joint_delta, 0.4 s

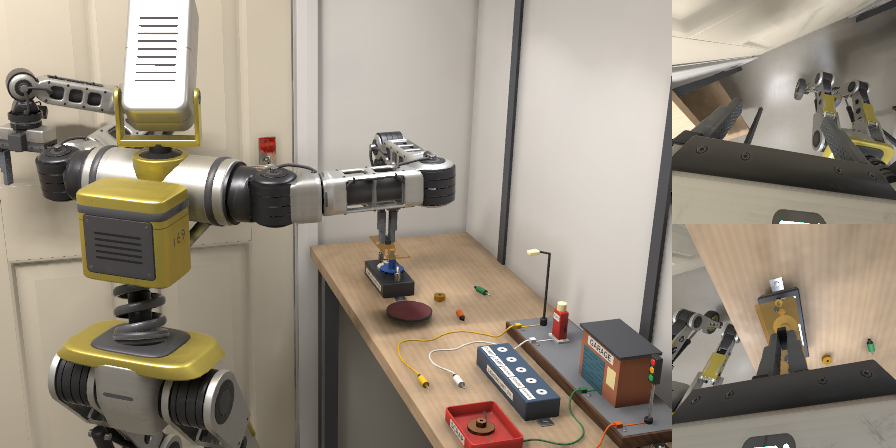R joints 94 61 -94 97 -88 89 2, 456 -321 107, 0 0 -100, 56 -83 0, 11. L joints 99 -14 58 139 -122 -104 -131, 168 384 245, 0 0 -100, 0 -100 0, 110. Torso joints 360. Base. Camera -1456 -842 846, 89 30 -34, 32 -95 1

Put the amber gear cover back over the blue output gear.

R480499494499488478500489 B500500500
